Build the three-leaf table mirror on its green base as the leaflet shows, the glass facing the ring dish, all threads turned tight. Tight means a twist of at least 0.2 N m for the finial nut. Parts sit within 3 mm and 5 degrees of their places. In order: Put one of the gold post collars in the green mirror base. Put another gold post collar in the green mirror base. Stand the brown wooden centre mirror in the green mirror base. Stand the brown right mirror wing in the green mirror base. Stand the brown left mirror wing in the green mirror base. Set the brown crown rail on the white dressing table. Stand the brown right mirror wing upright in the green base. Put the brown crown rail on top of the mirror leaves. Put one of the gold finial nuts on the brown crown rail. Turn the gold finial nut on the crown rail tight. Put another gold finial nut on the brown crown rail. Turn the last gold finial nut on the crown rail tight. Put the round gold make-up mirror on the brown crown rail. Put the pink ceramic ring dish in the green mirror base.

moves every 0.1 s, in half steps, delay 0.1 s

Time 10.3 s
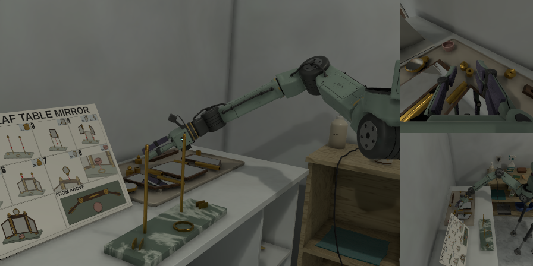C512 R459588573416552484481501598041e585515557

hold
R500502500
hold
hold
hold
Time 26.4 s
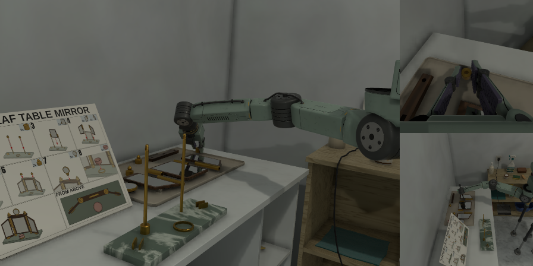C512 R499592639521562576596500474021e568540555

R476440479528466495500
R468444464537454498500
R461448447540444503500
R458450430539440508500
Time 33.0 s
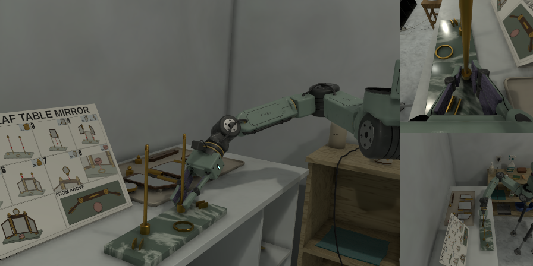C512 R490594489455564438419500558021e597534564

hold
R500500500500500500513
hold
hold
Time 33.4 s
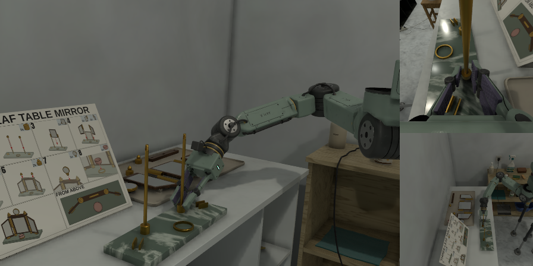C512 R490594489455564438419500558026e597533564

hold
hold
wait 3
R506490511
R513478525500500500540
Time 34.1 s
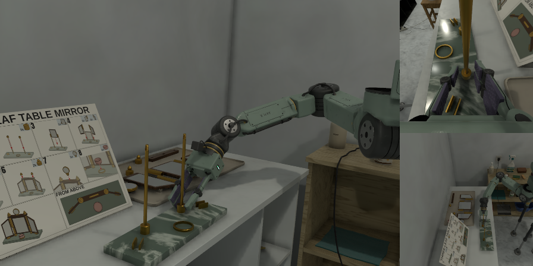C512 R490594489455564438419500558034e598533564

R517466547501500499540
R517462568503500497540
R508464593504500496540
R498472608505500494539
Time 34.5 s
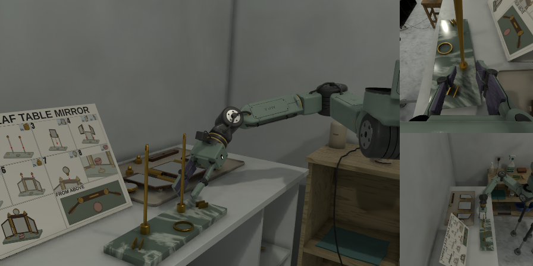C512 R494587500456566439419500558051e607533565

R486478621508500491500
R481482627512500487500
R478486630516498485500
R477490635522498482500
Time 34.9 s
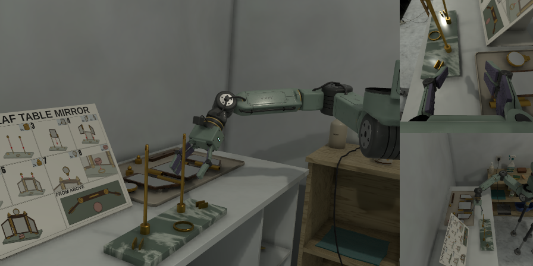C512 R491583526461573443419502558085e604531564

R478496633526498480500e437458487
R478498633531498477500e427454480
R480504634537498477500e416460477
R480508634541496475500e409468470
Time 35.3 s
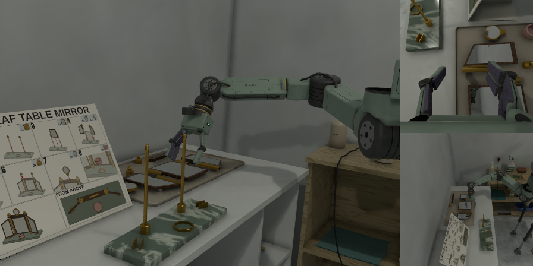C512 R487582553474586457418504557085e590524561

R483514637545496473500
R485518637547496475500
R489522627541496478500
R491522618536496481500
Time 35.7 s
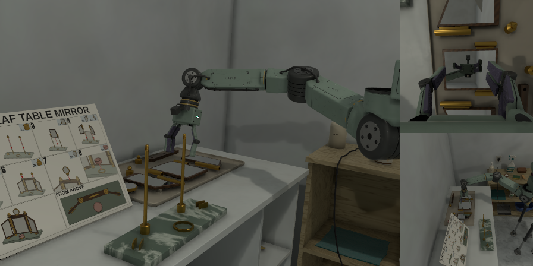C512 R484585581491598483417502556085e570523554

R495520590528498487500
R498516562519498490500
R501510535512498495500
hold
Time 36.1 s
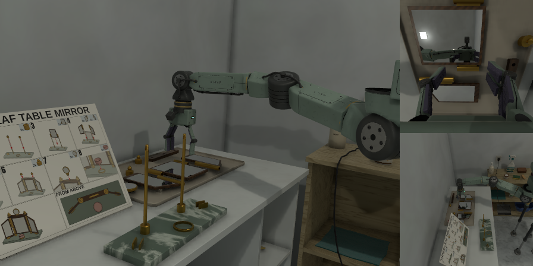C512 R484588597500600498416501554085e559528549

R499500504
hold
hold
hold
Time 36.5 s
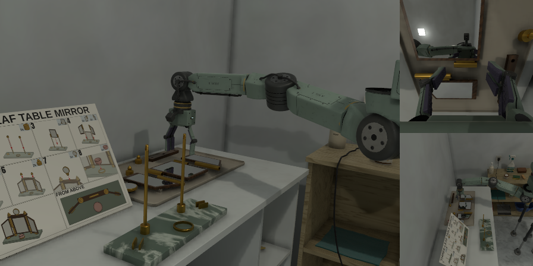C512 R484589598500600500416500554085e559527549

hold
R500510500
R500520500
R500532500
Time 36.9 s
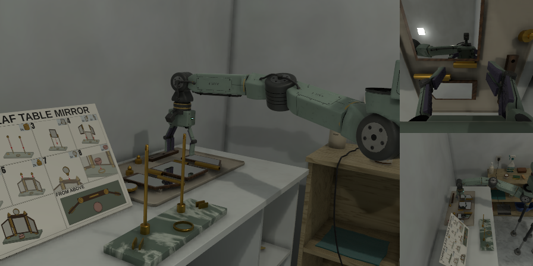C512 R484590598500600500416500554085e559528549

R499536499
R499538499
R500532500
R501522501
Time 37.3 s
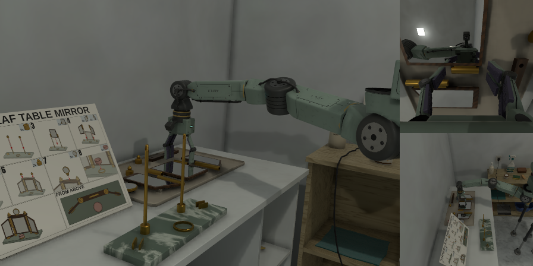C512 R483598598500600500416500554085e560531550

R501516501500502500468
R500508500
R500504500500500500500
R500500500
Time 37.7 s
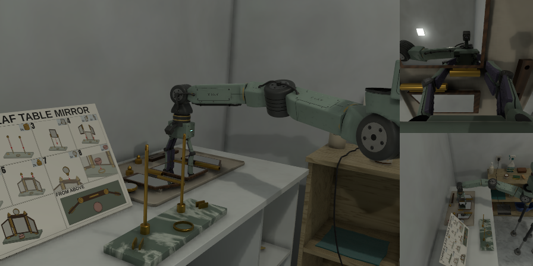C512 R483600598500600500416500555071e560532550

hold
hold
hold
hold
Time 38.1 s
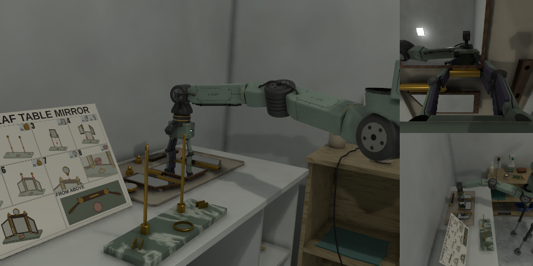C512 R484600598500600500416500554065e560532550

hold
hold
R500490500
R500478500
R500464500
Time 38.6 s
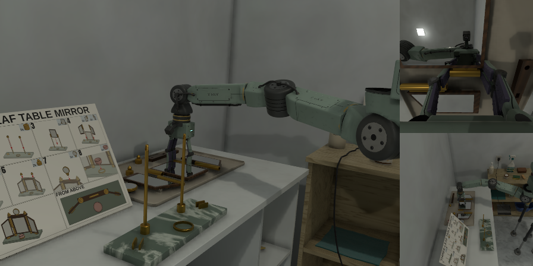C512 R483599598500600500416500554065e560531550

R500454500
R500450500
R500448497
R500458497
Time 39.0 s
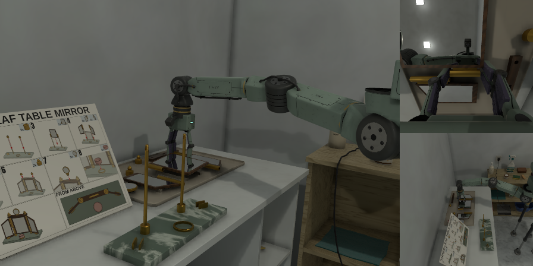C512 R484590598500600501416500554065e560527549

R500468500
R500486500
hold
hold
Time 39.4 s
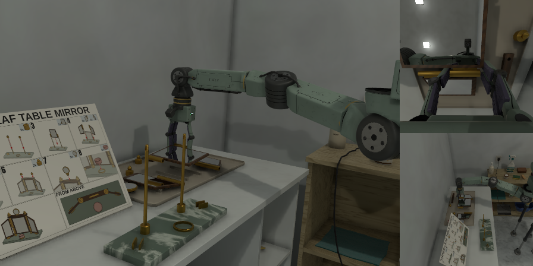C512 R483585598500600501416500554065e559526548

R501498499497500500500
hold
hold
R520496499497492500500
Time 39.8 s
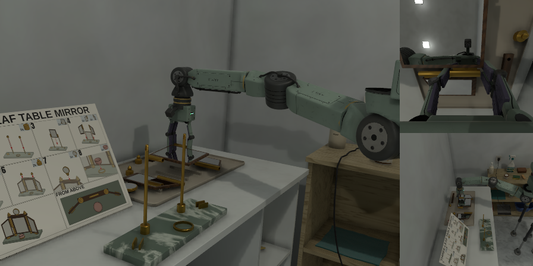C512 R483585598500600500416500554065e558526548

R541490496497484500500
R570484493497472500500
R592482483496464499500e614448540
R609488474494460500500
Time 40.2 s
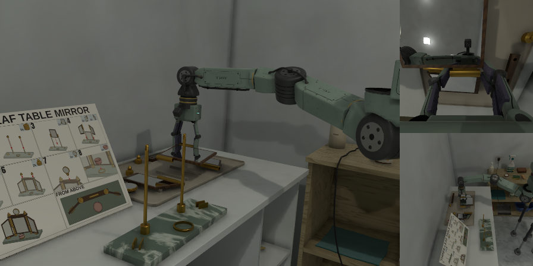C512 R493583597500600500409500541065e576518556

R618496463493456499500
R622504456493454499500e637486523
R620510452494452498500e634500515
R616520451496450499500
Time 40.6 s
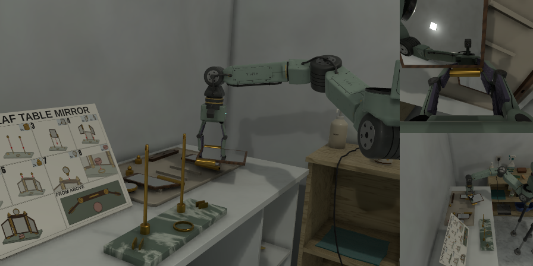C512 R518583589501600498401501511065e605513560

R613530448494448500500
R605540448493446499500
R589542454493448499500
R567538463494456498500
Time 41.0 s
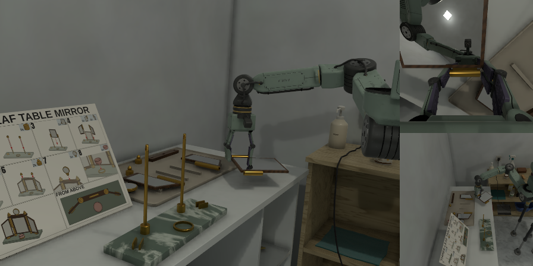C512 R540590578501600497404500473065e628515559

R545528476496468499500
R523516486
R508506497499494499500
R500500500
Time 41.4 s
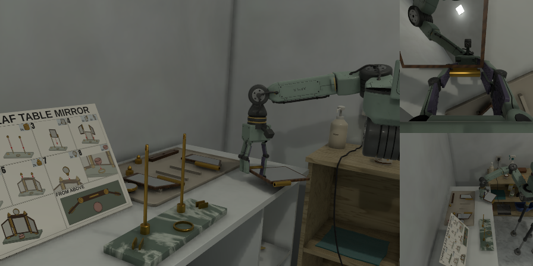C512 R548595574502600495411499455065e634517558

hold
R500500500
R501506499
R501516499500500497500
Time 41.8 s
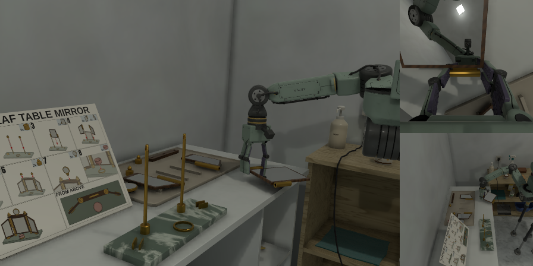C512 R548595574502600495411500455065e634517558

R503524497
R503526497
R501520499
R500514500500502500517
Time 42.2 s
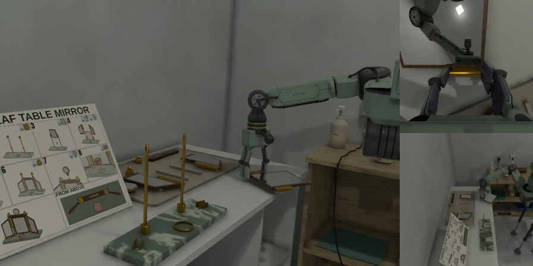C512 R548600574503600495411500455065e633520559

R500506500
hold
hold
hold
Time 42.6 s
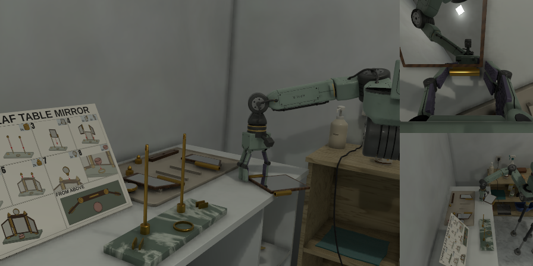C512 R548602574503600495410500456082e633520559

hold
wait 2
R500488500
R500476500499504501460
R500462503498514506460
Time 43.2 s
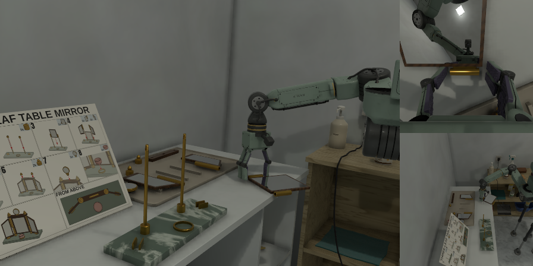C512 R548599574502600495410500456081e634519559

R502456507494526510460
R505454510488538513460
R509462511484542515465
R512474511485538514500
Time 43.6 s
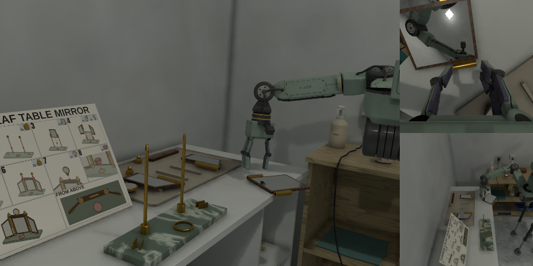C512 R549590575492599489403489479051e640518556

R512484511489530512500e533502487
R507494507493518507500
R503498503
hold
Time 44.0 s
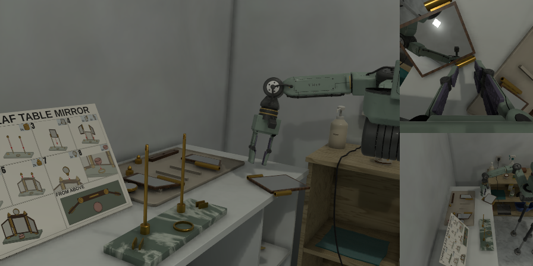C512 R551588577484598485402483495034e645518554

hold
B500501500
B500503498
B501507496
B501511495
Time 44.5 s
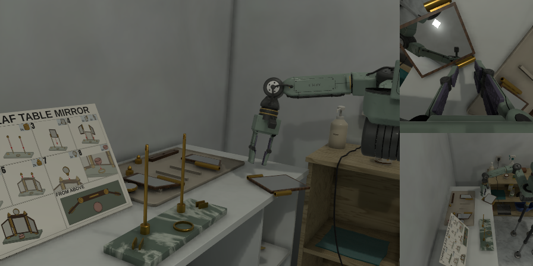C512 R551588576484598485402483495034e645518553

B501516493
B501519491
B502523489
B502526488
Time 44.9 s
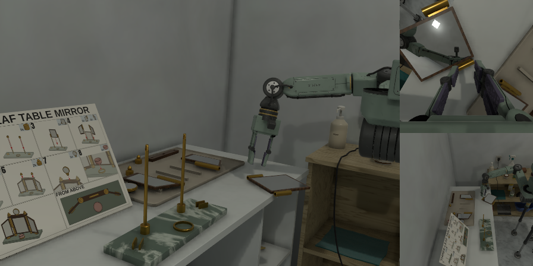C512 R550588573484598486402483497034e643518547

B502529487
B503532485
B503535484
B503538482
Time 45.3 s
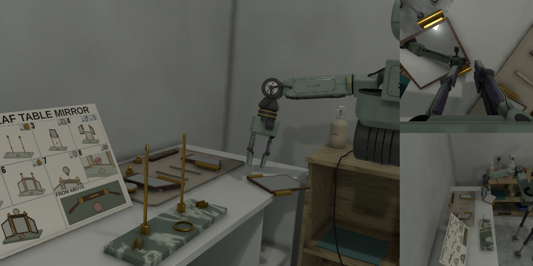C512 R548588568483598486401483501034e639518538

B503539481
B504541480
B504543480
B504545479
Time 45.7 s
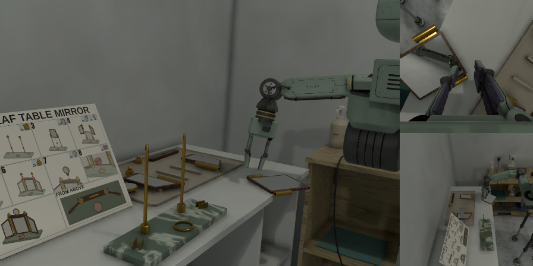C512 R544588560482598487402483506034e634518525

B504546479
B504547478
B504547478
B504547478
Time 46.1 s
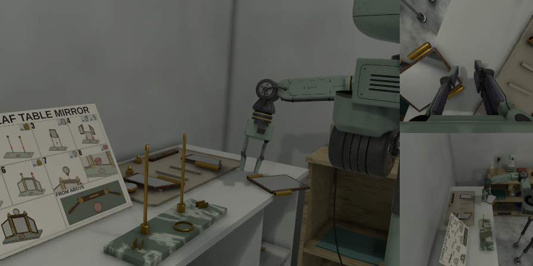C512 R540588552482598488402483512034e627518511

B504547478
B504546478
B504545479
B504543480
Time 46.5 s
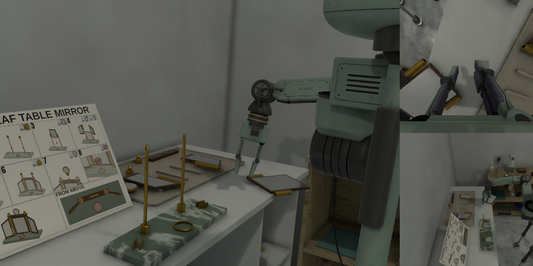C512 R535588544481598490403483518034e619518498

B503542480
B503541481
B503537483
B503535483
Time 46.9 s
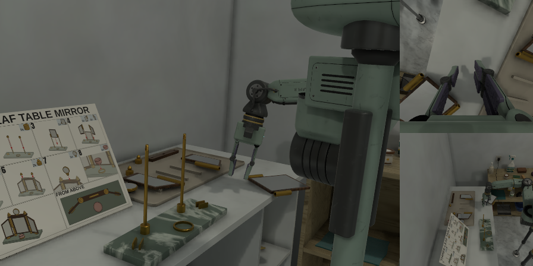C512 R530588537480598491404483524034e612518486

B503532484
B502531486
B502527488
B502524489
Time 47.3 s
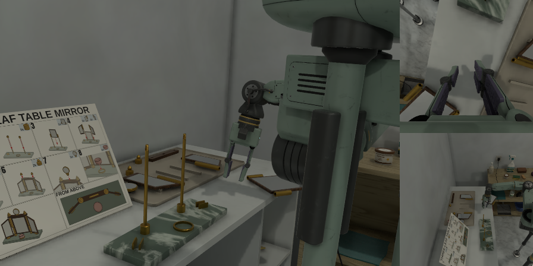C512 R526588532480598491405483528034e606518478

R500500500 B502519491
B501515493
B501512494
B500508496
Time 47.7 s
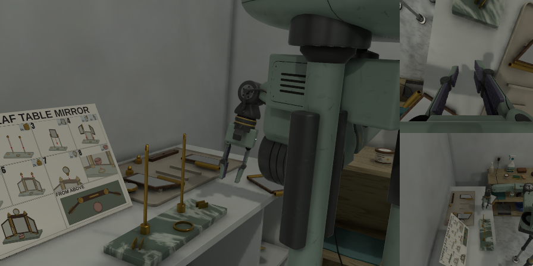C512 R523588529480598492406483530034e603518474

B500505498
hold
hold
R502500501499502502500
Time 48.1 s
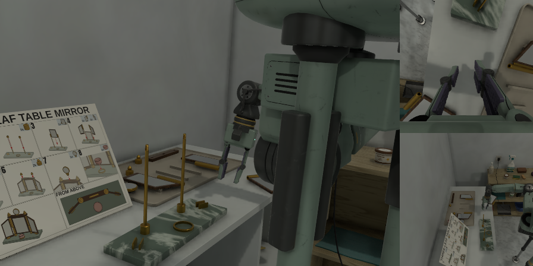C512 R523588528480598492406483531034e602518473

R518498504496512505500
R535496509490524509500
R560494511481540517500
R582494515473556522500
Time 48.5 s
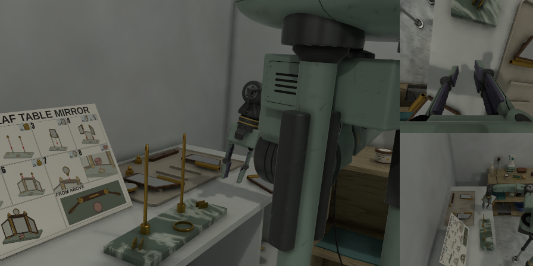C512 R528588529474596490412480542034e607521469

R600494513467566526500
R613498511462572529500
R617504511458570527500
R617508513454568526500e530536460
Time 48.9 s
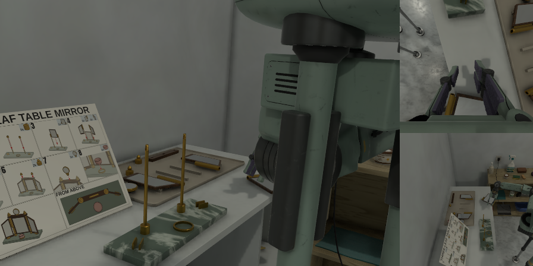C512 R549587532450586486446482582034e617529457

R620512514452566527500e521536472
R616512515452564527500
R613518516450564526500
R610520519447564528500
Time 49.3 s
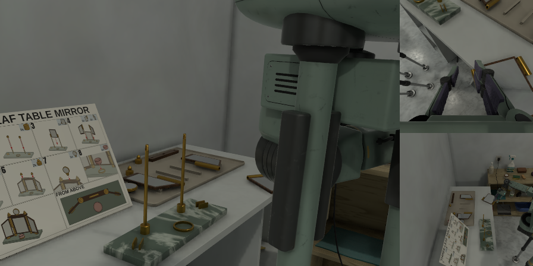C512 R573589535428569488491508599034e620538452

R602522523444560531500
R591524525443558533500
R577528528443556534500
R562528529444554537500
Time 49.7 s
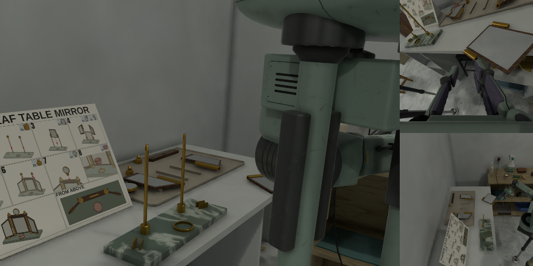C512 R594593539412548500526548584034e618549456

R545528535445552540500
R526528539444548543500
R501526543447544547500
R483528547446542548500
